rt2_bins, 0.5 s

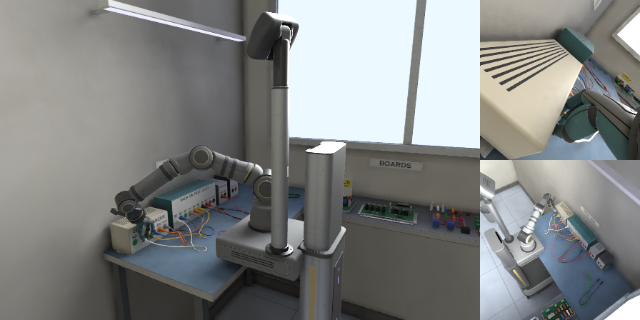R 497 219 55, 11 5 -99, -2 -100 -5, 5, tips 9 31 104, 20 48 106, 2 48 107. Base. Camera -428 998 625, 50 -84 -22, -86 -51 -2

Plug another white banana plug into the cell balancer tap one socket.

0 121 126 128 128 128 128 255 127 125 130 128 129 129 128 129 129 128 128 128
